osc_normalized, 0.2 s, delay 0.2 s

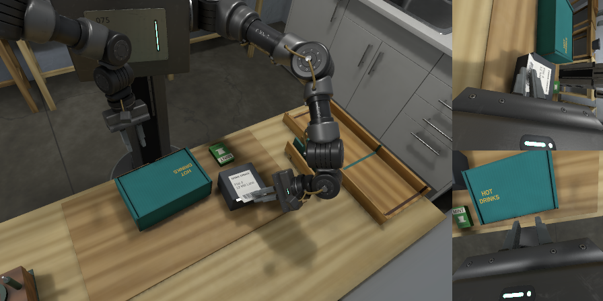R 378 -30 181, 30 10 -95, 33 -95 1, 30. L 577 293 104, -31 -71 -64, -83 -13 55, 9. Base. Camera 970 20 871, -59 23 -78, 26 96 9

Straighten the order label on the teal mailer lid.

[0.000, 0.000, 0.000, 0.000, 0.000, 0.000, 0.45, -0.023, -0.004, 0.040, 0.000, 0.000, 0.000, 1.00, 0.000, 0.000, 0.000]
